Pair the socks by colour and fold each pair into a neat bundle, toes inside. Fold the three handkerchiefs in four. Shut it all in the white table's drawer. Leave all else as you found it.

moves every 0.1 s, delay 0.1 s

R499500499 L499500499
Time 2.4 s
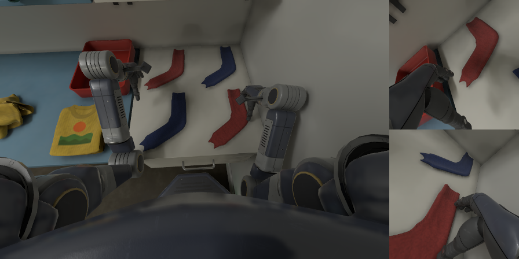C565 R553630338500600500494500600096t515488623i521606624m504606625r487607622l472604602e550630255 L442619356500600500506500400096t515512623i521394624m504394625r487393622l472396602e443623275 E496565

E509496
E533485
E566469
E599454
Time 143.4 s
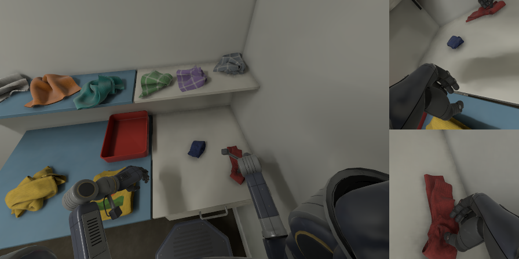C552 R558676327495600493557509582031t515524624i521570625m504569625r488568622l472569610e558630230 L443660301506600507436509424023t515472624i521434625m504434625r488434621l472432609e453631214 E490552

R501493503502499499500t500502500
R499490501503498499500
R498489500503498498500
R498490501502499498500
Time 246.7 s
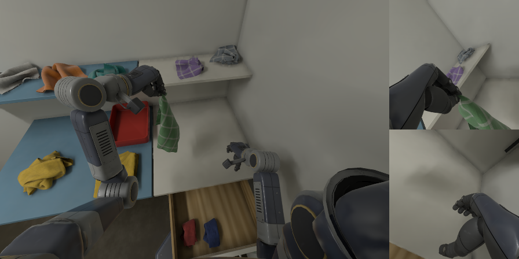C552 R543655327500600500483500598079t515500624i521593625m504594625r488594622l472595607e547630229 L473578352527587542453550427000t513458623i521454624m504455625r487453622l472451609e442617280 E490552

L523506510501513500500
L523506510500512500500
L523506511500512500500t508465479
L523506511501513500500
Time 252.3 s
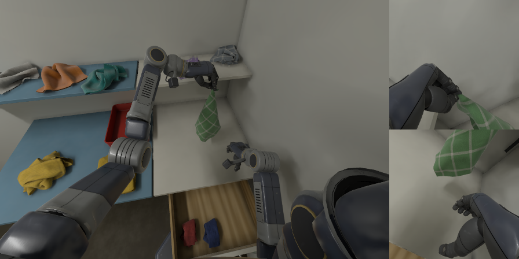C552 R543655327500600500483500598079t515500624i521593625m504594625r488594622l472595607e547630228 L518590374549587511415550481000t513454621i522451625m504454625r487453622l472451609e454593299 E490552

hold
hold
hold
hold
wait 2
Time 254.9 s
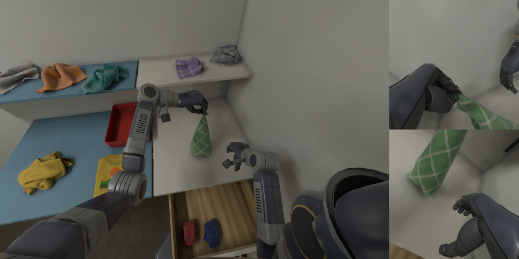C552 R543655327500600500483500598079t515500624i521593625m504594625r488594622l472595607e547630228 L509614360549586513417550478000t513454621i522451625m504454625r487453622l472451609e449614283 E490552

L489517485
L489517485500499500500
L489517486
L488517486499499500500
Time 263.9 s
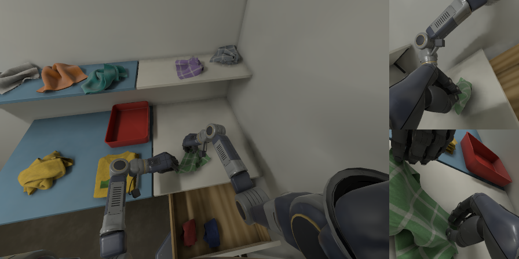C552 R494678352500600500405500531012t515532624i521559625m504559625r488557622l472560609e545630274 L477663320547586517419550470000t513454621i522451625m504454625r487453622l472451609e445633231 E490552

R499502499t500504500i500495500m500495500r500494499l500495500
Rt500505500i500495500m500495500r500494500l500495500
Rt500505500i500494500m500495500l500494500
Rt500506500i500494499m500495500l500495500
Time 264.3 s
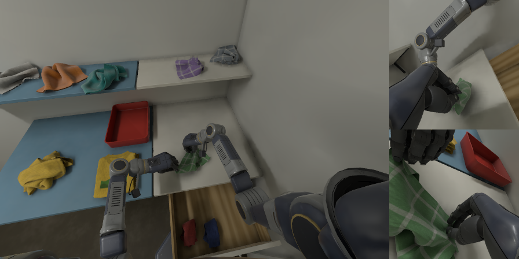C552 R494678352500600500405500531002t515537625i521554626m504553625r487549622l472553609e545630274 L477663320547586517419550470000t513454621i522451625m504454625r487453622l472451609e446633231 E490552

Rt500506500i500494499m500495500
R500503497t500507500m500496500
Rt500507499
Rt501511497i499496498m501497499
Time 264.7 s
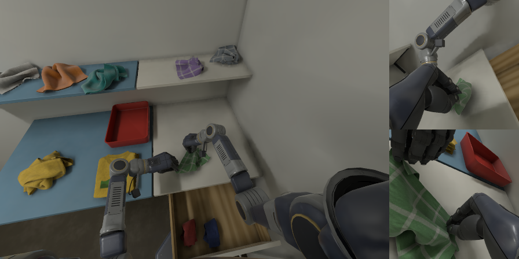C552 R494678352500600501405500531000t514540625i521549625m504548626r488547622l472549609e545630274 L477663320547586517419550470000t513454621i522451625m504454625r487453622l472451609e446633231 E490552

Rt503526489i498487494m501493496
R499503499t506539479i497480490m501490494
Rt508543474i497478488m501488493
Rt508541475m501488493
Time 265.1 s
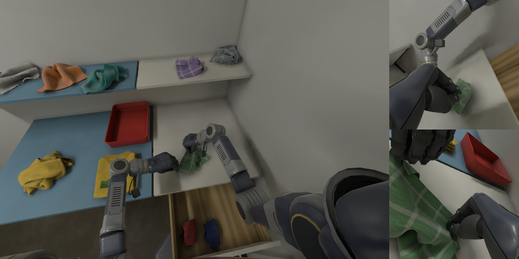C552 R494678352500600501405500531000t513544625i521546624m505547626r488547622l472549609e545630274 L477663320547586517419550470000t513454621i522451625m504454625r487453622l472451609e446633231 E490552

hold
R500503498
R500503498t508537477
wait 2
R500504498
hold
R500503498499500499500
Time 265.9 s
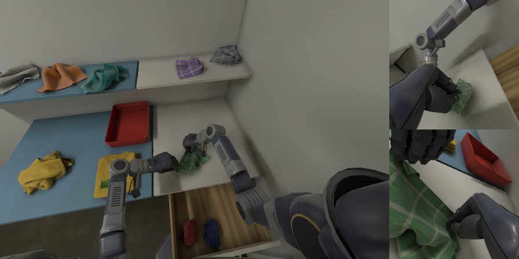C552 R493678352500600501405499531000t513546624i521547624m504547625r488547622l472549609e545630274 L477663320547586517419550470000t513454621i522451625m504454625r487453622l472451609e446633231 E490552

hold
R500504498
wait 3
R501497498
R502491498
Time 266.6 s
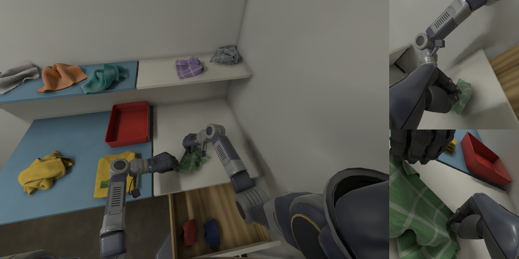C552 R493678352500600500405500531000t513546623i521547624m504547625r488547622l472549609e545630274 L477663320547586517419550470000t513454621i522451625m504454625r487453622l472451609e446633232 E490552

R502486499
R501484499
R501484500
R501486500
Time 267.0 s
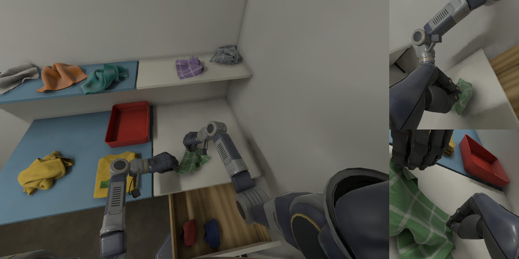C552 R494673351500600500405500531000t513547623i521547624m504548626r488547622l472549609e546630274 L477663319547586517419550470000t513454621i522451625m504454625r487453622l472451609e446633231 E490552

R501491499
Rt502497501i500504501m500503500r500504500l500504500
hold
R499500499t501496501i500503501l500503500
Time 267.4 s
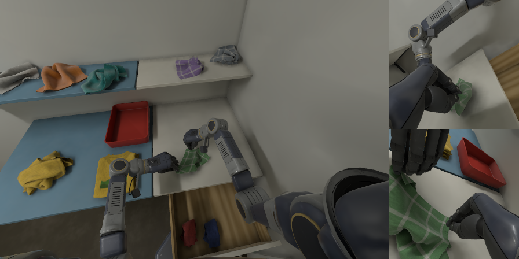C552 R495669351500600500405500531000t513547623i522547625m504548626r488547622l472549609e546629274 L477663319547586517419550470000t513454621i522451625m504454625r487453622l472451609e446633231 E490552

Rt501504498i500498499m500500499
Rt501504498
Rt501501499i500498499
Rt501502499
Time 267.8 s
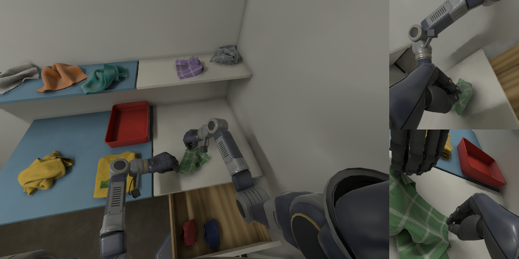C552 R495669351500600500405500531000t514544624i522551626m503550625r488551622l472553609e546629275 L477663319547586517419550470000t513454621i522451625m504454625r487453622l472451609e446633231 E490552

hold
R499500499
R498501499500499499500t500496500i500504501m500506501r500505500l499505500
R498502500500497498500t500485501i501513501m500513501r500514501l499511500
R498504500499496497500t500480501i501518501m500515501r500519501l500516500
R498506499499496497500t500483500i500518500m500514500r500513499
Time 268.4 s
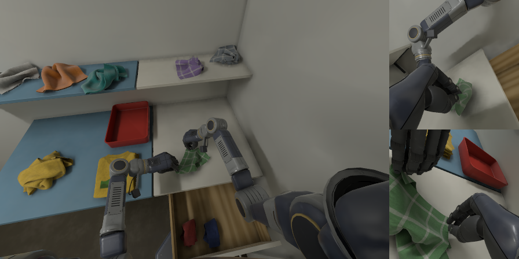C552 R495670352502600500404502529001t514540624i523555626m503556626r487556622l472558609e545629276 L477663319547586517419550470000t513454621i522451625m504454625r487453622l472451609e446633231 E490552

R498508499500497498500i499509499m500509500r500507499l500509500
R499510499t501497500l500505500
R499511498i499499499
R499510498i499499500
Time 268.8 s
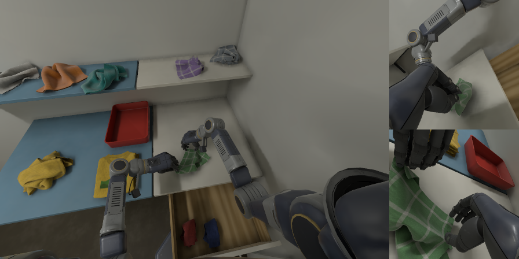C552 R494673352505600499403505524032t514523624i522571626m503570626r487570622l472571609e545628277 L477663319547586517419550470000t513454621i522451625m504454625r487453622l472451609e446633231 E490552

Ri499499500m501500499
hold
hold
hold
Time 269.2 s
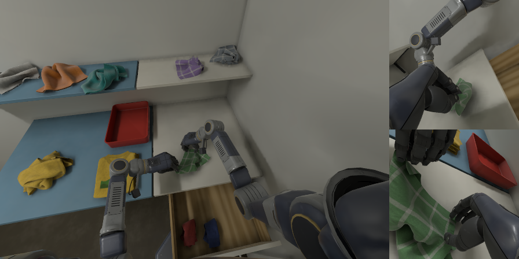C552 R494676352505600499403505525032t515523624i521570626m504570625r487570622l472573609e545629277 L477663319547586517419550470000t513454621i522451625m504454625r487453622l472451609e446633231 E490552

hold
R499500499
R499502499
R500503499
hold
R500501499
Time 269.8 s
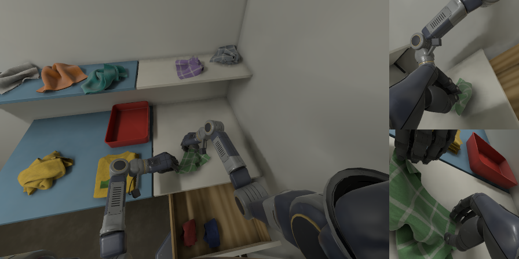C552 R494677352505600499403505524032t515523624i521570626m504570625r487570622l472573609e545629277 L477663319547586517419550470000t513454621i522451625m504454625r487453622l472451609e446633231 E490552

R499502499
R499502498
R499502498
R500502499
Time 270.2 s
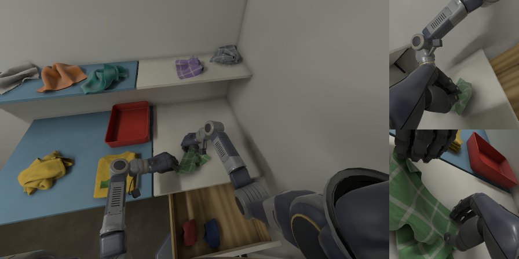C552 R494678352505600499403505525032t515523624i521570626m504570625r487570622l472573609e545629277 L477663319547586517419550470000t513454621i522451625m504454625r487453622l472451609e446633231 E490552

R500503499
R500504499
hold
R500504498i500501500
hold
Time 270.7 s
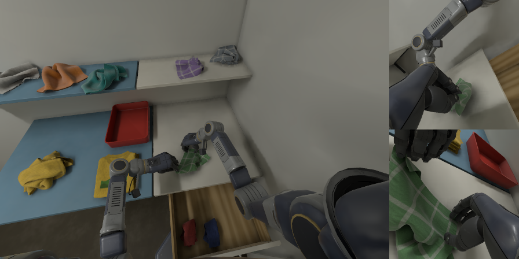C552 R494678352504600499403504524032t515523624i521569625m504570625r487570622l472573609e545629277 L477663320547586517419550470000t513454621i522451625m504454625r487453622l472451609e446633231 E490552

Rt501501500
hold
Ri500502500
Ri500502501
hold
Rt500505500i500498501m500496500r500495500l500495500
R501504498499500500500t500511500i500490500m500490500l500489500
R501504498499500501500t501516496i500492498m500496499r500495500l500494500
Rt503531488i499483494m500492497r500495500l500495500
Rt505538481i499480492m500490496r500493500l500496500
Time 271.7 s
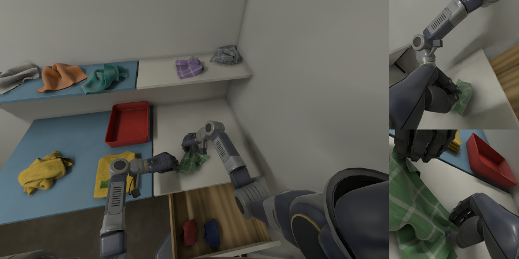C552 R494678352503600499403503524016t515532624i521562625m504563625r487565622l472564610e545629277 L477663320547586517419550470000t513454621i522451625m504454625r487453622l472451609e446633231 E490552

Rt504528485
Rt504523487m500494498
R500503499t503524486i499483493m500493497r500498500l500498500
Rt503522488i499483494m500493498r500498500l500498500
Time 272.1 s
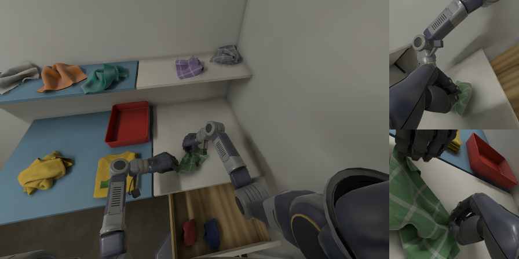C552 R494679352503600499403503524000t516545620i521558624m504559623r487559622l472561610e545629277 L477663319547586517419550470000t513454621i522451625m504454625r487453622l472451609e446633231 E490552

Rt502519491i499485495m501494499r500498500l500498500
R500504498500500500500t502516493i498487496m501495499r500498500l500498500
R500504497t501511496i498489497m501496499r500497500l500497500
Rt500506498i498492498m500497499
Rt500502500i499494499m500498500r500498500
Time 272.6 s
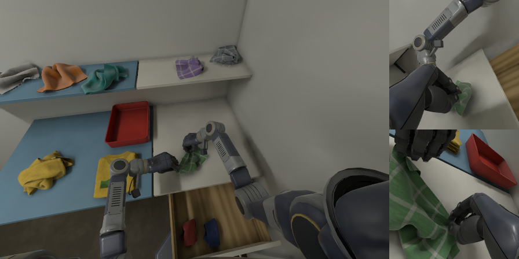C552 R494678352502600499403502524000t516546620i521558625m504558624r487556622l472558610e545629277 L477663319547586517419550470000t513454621i522451625m504454625r487453622l472451609e446633231 E490552

Rt500499501i499496499m500499500l500499500
Rt500497501i500498499r500499500
Rt500497501r500499500l500499500
Rt500497501i500499500m500500501
Rt500497502i500500501
Rt500496502
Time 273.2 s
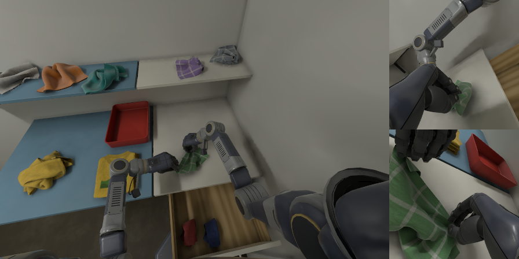C552 R494678352502600499403502524000t515542622i521556624m504557624r487553622l472555610e545629277 L477663320547586517419550470000t513454621i522451625m504454625r487453622l472451609e446633231 E490552

Rm500501500
R501504498t501508498i500495498m500498499r500499500l500499500
Rt503521491i499487495m500494497
R501503498t505533481i499480491m500490495
Rt506534480i498479490m501490495r500499500l500499500
Rm501490495r500499500
R500503499t507533480i501478490m501489495l500499500
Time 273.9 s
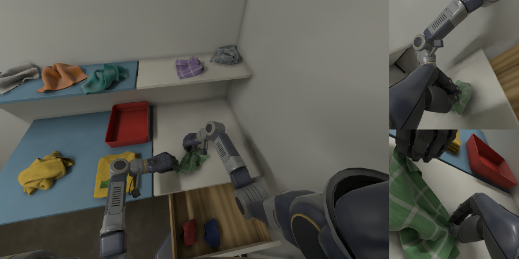C552 R494678352502600499403502524000t514544622i520556625m504556625r487552622l472554610e545629277 L477663320547586517419550470000t513454621i522451625m504454625r487453622l472451609e446633231 E490552

Rr500499500l500499500
hold
Rr500499500
hold
R501500499
